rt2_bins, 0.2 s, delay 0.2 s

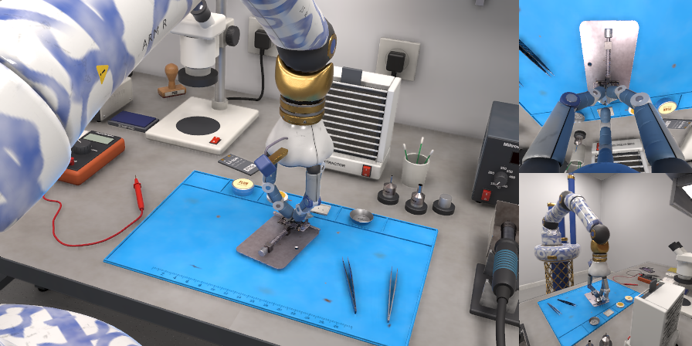R 584 315 44, 3 0 -100, 14 99 1, 20, tips 0 -8 147, 8 5 147, -32 19 147. Camera 75 -272 543, 52 69 -50, 81 -58 5

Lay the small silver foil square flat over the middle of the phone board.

0 128 128 127 128 128 128 225 128 128 128 128 128 128 128 128 128
